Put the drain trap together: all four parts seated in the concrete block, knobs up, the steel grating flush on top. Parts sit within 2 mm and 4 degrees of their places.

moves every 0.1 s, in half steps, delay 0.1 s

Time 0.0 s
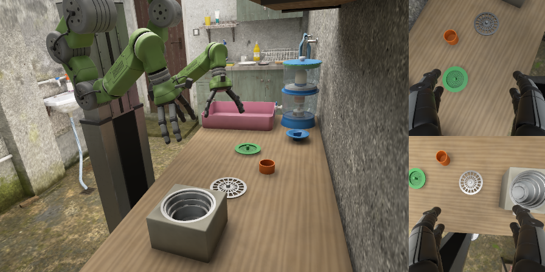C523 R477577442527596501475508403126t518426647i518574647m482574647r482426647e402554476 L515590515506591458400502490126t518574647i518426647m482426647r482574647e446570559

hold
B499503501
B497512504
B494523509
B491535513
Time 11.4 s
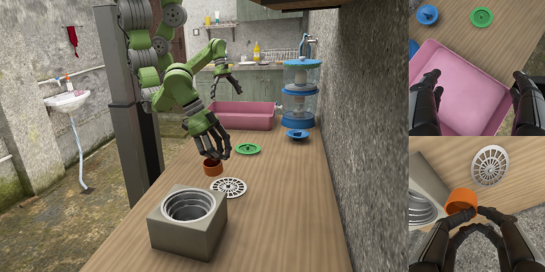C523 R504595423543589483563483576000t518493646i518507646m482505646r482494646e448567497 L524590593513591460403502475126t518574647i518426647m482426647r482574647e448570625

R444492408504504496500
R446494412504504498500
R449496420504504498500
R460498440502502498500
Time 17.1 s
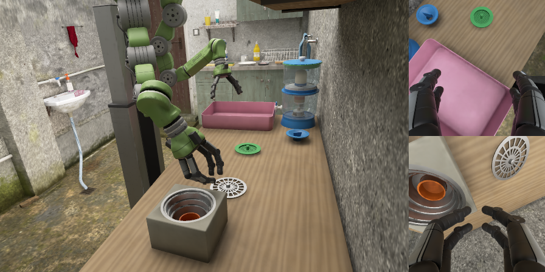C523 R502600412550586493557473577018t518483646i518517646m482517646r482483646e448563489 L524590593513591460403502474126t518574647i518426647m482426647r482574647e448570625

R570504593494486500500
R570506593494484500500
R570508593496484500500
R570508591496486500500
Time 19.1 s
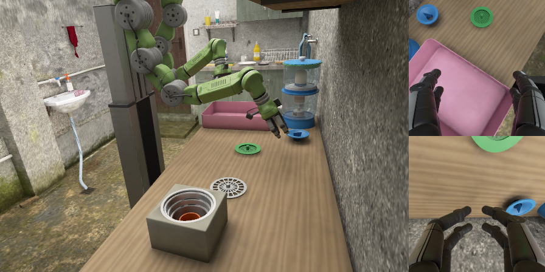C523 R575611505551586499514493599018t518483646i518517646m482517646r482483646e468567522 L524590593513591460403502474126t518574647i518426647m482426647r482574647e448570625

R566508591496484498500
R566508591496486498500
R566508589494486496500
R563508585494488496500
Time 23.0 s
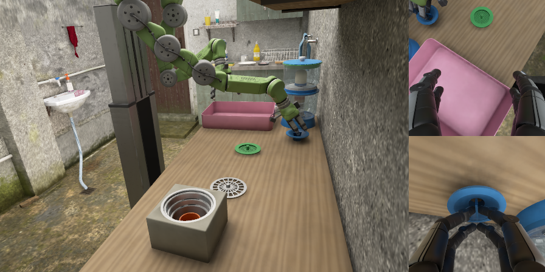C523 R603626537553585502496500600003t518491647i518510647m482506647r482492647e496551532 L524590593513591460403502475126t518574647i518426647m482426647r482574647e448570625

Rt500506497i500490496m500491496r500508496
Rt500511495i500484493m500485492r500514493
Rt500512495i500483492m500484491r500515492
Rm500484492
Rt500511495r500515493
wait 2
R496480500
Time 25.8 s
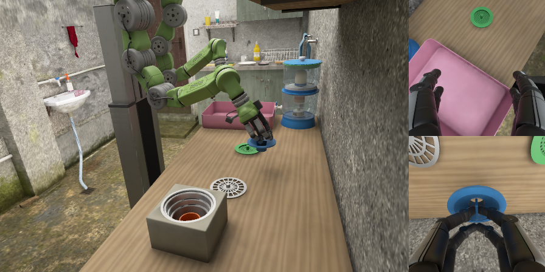C523 R544602464550585480537500593000t518493646i518508646m482504646r482494646e451570518 L524590593513591459403502475126t518574647i518426647m482426647r482574647e448570625

R424486411500518502500e489504482
R426484411498516502500e493500482
R428482411498516500500e493494478
R426484409498516500500e495494474
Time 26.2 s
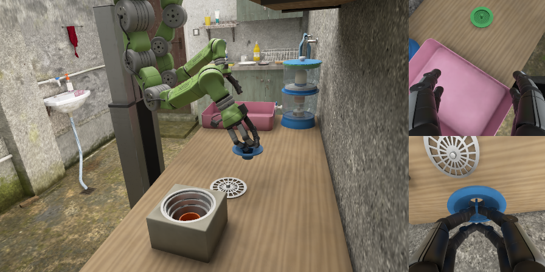C523 R529599446547585475547500588000t518493646i518508646m482504646r482494646e449570514 L524590593513591460403502474126t518574647i518426647m482426647r482574647e448570625

R424486409500516502500e497494470
R424486411500516502500e497492466
R424488411500516502500e495490464
R426488411498516500500e496490462
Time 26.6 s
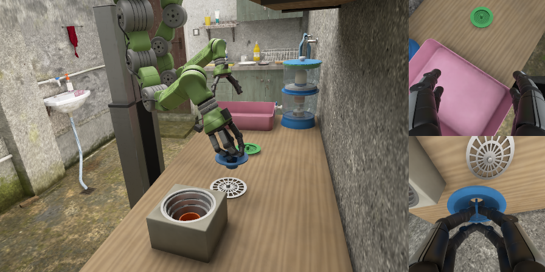C523 R513596427544585470557499582000t518493646i518508646m482504646r482494646e448568506 L524590593513591460403502475126t518574647i518426647m482426647r482574647e448570625

R426492411498516500500e494488458
R426494413498516500500e494486456
R426494413500516500500e492484452
R427494415500516502500e492482452
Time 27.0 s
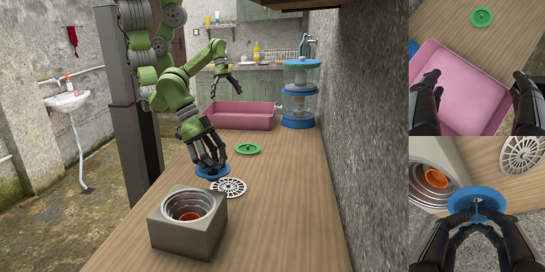C523 R498595408541585466565499576000t518493646i518508646m482504646r482494646e446565497 L524590593513591460403502475126t518574647i518426647m482426647r482574647e448570625

R433494421498516502500e490484452 Le500498500
R446494440498512502500
R464496460498508500500
R483496483
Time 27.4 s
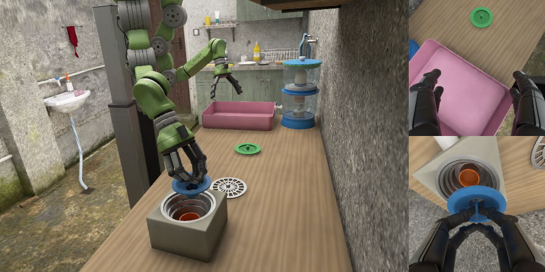C523 R486595393537585462572500570000t518493646i518508646m482504646r482494646e445562488 L523590593513591460403502475126t518574647i518426647m482426647r482574647e448570625

hold
hold
hold
hold
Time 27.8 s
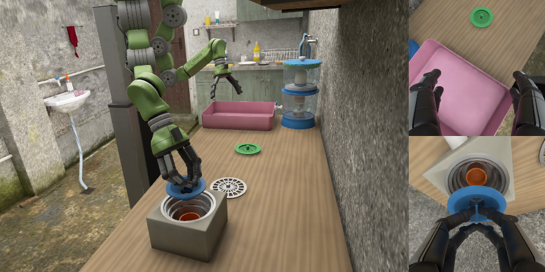C523 R484595391537585461573500569000t518493646i518508646m482504646r482494646e444562488 L524590593513591460403502475126t518574647i518426647m482426647r482574647e448570625

hold
R498496504
R500496506
hold
hold
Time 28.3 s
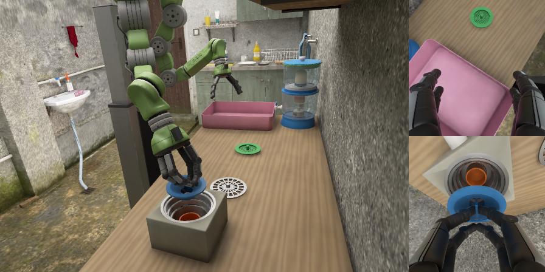C523 R485595392537585461573500569000t518493646i518508646m482504646r482494646e445562488 L523590593513591460403502475126t518574647i518426647m482426647r482574647e448570625

hold
R498512502
R498528502
R498544502
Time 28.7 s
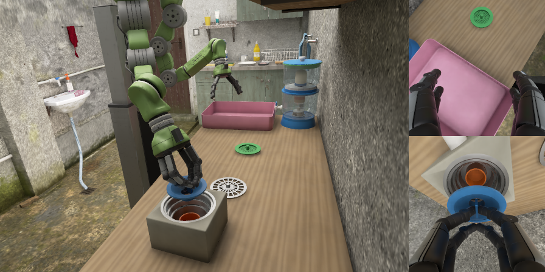C523 R485598392537585461573500569000t518493646i518508646m482504646r482494646e444563489 L523590593513591460403502475126t518574647i518426647m482426647r482574647e448570625

R498552502
R498554502
R498550502
R498540502
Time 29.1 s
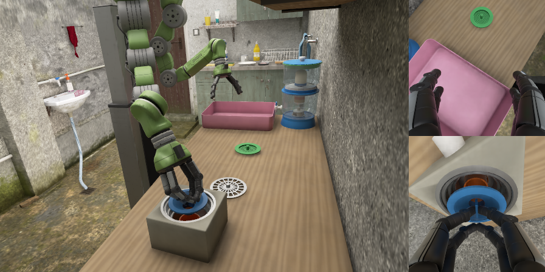C523 R484609391537585461573500569000t518493646i518508646m482504646r482494646e444565490 L523590593513591460403502475126t518574647i518426647m482426647r482574647e448570625

R498534504
R498528504
R498526504
R500522504
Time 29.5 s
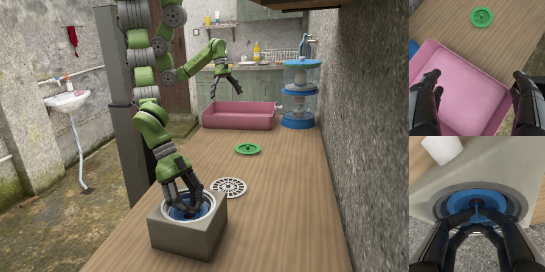C523 R484616392537585461573500569000t518493646i518508646m482504646r482494646e444566491 L523590593513591460403502475126t518574647i518426647m482426647r482574647e448570625

R500518502t500508496i500488495m500488494r500511495
R500512504t500503498i500496498m500496498r500504498
Rt500499500i500501500m500501500r500499500
Rt500499500i500501500m500501500r500499500
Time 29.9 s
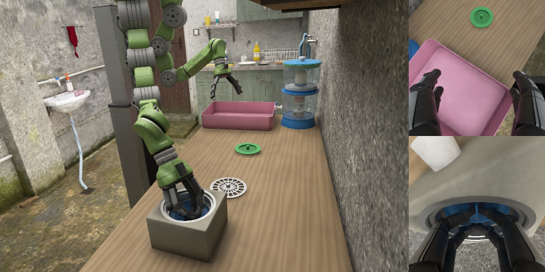C523 R484618392537585461573500569002t518491646i518509646m482506646r482492646e444566491 L523590593513591460403502475126t518574647i518426647m482426647r482574647e448570625

Rt500498500i500502500m500502500r500498500
Rt500498500i500502500m500502500r500498500
R498498502t500495500i500505500m500507500r500495500
Rt500495500i500504500m500507500
Rt500497500
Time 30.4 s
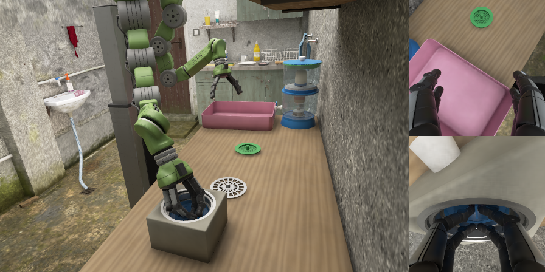C523 R484619392537585461573500569009t518488646i518512646m482510646r482489646e444566491 L524590593513591460403502475126t518574647i518426647m482426647r482574647e448570625

Rt500499500r500498500
hold
Rm500501500
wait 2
R500480502
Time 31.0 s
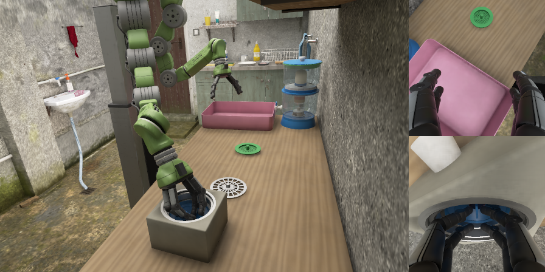C523 R484618392537585461573500569013t518486647i518514646m482514646r482486646e444566491 L523590593513591460403502475126t518574647i518426647m482426647r482574647e448570625

R500462502
R500442504
R504434510t500497500i500503500m500503500r500496500
R519432525t500495500i500505500m500505500r500495500
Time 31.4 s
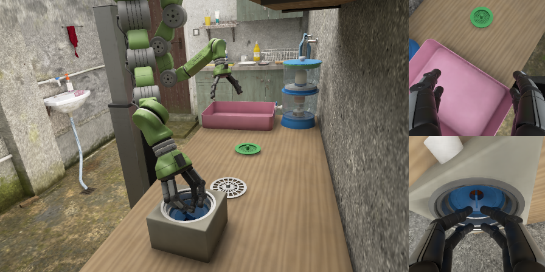C523 R485609392537585461573500569013t518485647i518514646m482515646r482486646e444565491 L523590593513591460403502475126t518574647i518426647m482426647r482574647e448570625

R538442546498500498500
R557464568498498496500
R571486583496498496500m500501500
R574498591496498496500
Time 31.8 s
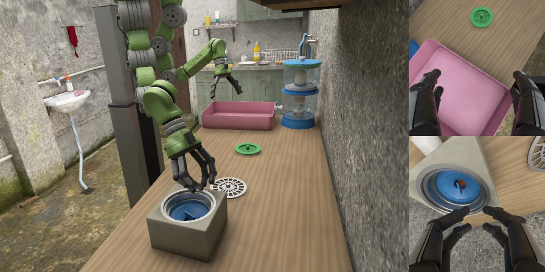C523 R495601404538583460572500569022t518481647i518519647m482519647r482481646e446567500 L523590593513591460403502474126t518574647i518426647m482426647r482574647e448570625

R574502593496496496500
R570504595496496494500
R566510597
R560514599496498496500
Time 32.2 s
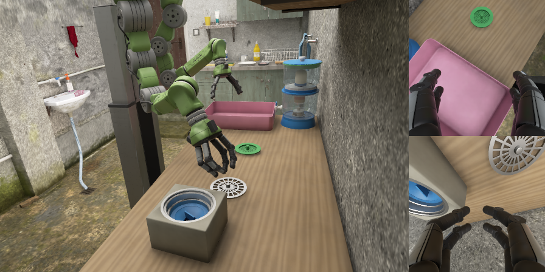C523 R510602423541581458571500570022t518481647i518519647m482519647r482481646e445571513 L524590593513591460403502475126t518574647i518426647m482426647r482574647e448570625

R554516602496496494500
R550520606496496494500
R546518606
R542518608496498496500
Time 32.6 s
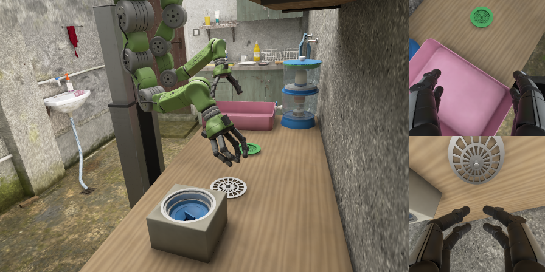C523 R521606444543579456570501571022t518481647i518519647m482519647r482481646e440573524 L524590593513591460403502475126t518574647i518426647m482426647r482574647e448570625

R538518608496496494500
R536520610496496494500
R533518611
R529518613498498496500
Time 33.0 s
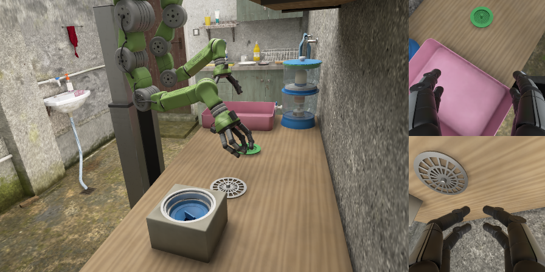C523 R529610467546576455569501572022t518481647i518519647m482519647r482481646e433574530 L524590593513591460403502475126t518574647i518426647m482426647r482574647e448570625

R525518611498496494500
R523518613498496496500
R521516615498496496500
R517518615498498496500
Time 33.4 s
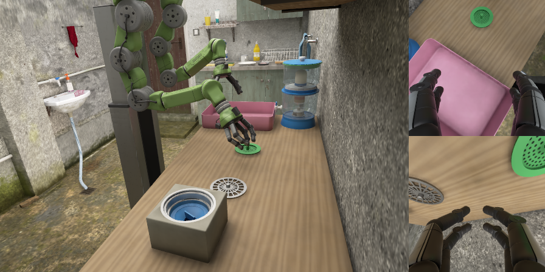C523 R535613490549574454568500573022t518481647i518519647m482519647r482481646e428574530 L523590593513591460403502475126t518574647i518426647m482426647r482574647e448570625

R513520615498498496500
R512518609498498496500
R512514601498496496500
R509510578
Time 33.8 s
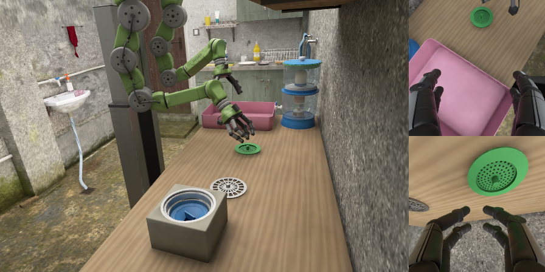C523 R537617512552571453567500574022t518481647i518519647m482519647r482481646e429574528 L524590593513591460403502475126t518574647i518426647m482426647r482574647e448570625

R506508552
R501506526
hold
hold
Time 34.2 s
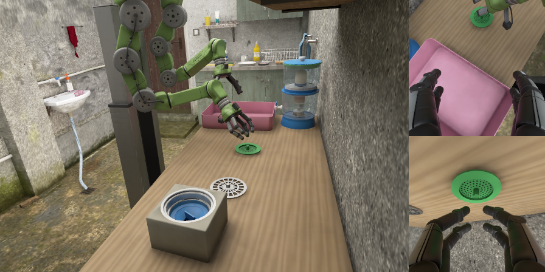C523 R538618519552571453567500574022t518481647i518519647m482519647r482481646e431574528 L524590593513591460403502475126t518574647i518426647m482426647r482574647e448570625

R500498498500500500500
R500500498
R504514494
R510528490
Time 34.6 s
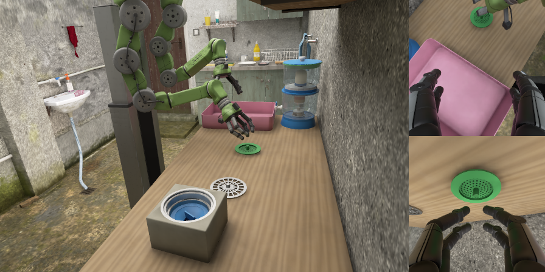C523 R539619519552571453567500574022t518481647i518519647m482519647r482481646e432574529 L523590593513591460403502475126t518574647i518426647m482426647r482574647e448570625

R513540487
R511544486500498500500
R506538492
R500528498
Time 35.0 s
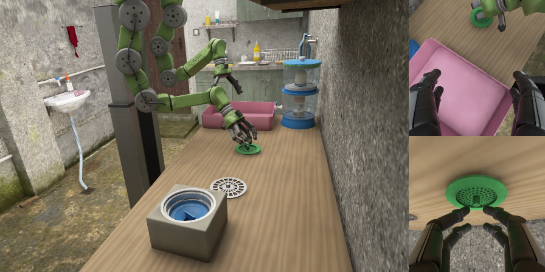C523 R541627516552571453566500575022t518481647i518519647m482519647r482481646e434575529 L524590593513591460403502475126t518574647i518426647m482426647r482574647e448570625

R498514500500500498500
hold
R498500500
Rt500503500i500497500m500497500r500502500
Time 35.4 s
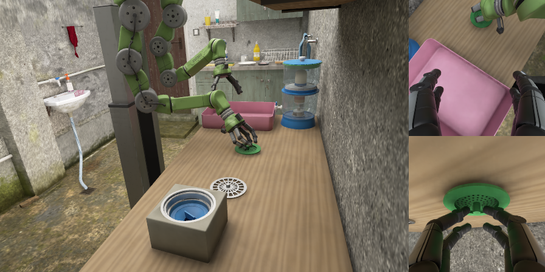C523 R541629516553571453566500575022t518481647i518519647m482519647r482481646e434575529 L524590593513591460403502475126t518574647i518426647m482426647r482574647e448570625

Rt500505500i500495500m500495500r500504500
hold
Rt500505500i500495500m500495500r500504500
Rt500505500i500495500m500495500r500504500
Rt500505500i500495500m500495500r500504500
